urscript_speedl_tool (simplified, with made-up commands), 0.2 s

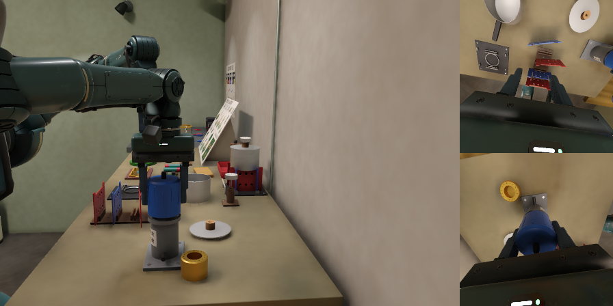R -121 216 635, 0 100 0, -98 0 -20, 61. L -208 134 864, 0 100 0, 11 0 -99, 56. Base. Camera 1181, 0 20 98, 100 -2 0

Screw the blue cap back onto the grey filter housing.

right: speedl(in_tool([0.000, 0.000, 0.000, -0.03, 0.01, 2.00]), a=5)
right: rq_move(137)
left: speedl(in_tool([0.000, 0.000, 0.000, 0.00, 0.00, 0.00]), a=5)
left: rq_move(125)
set_base([0.000, 0.000, 0.00])
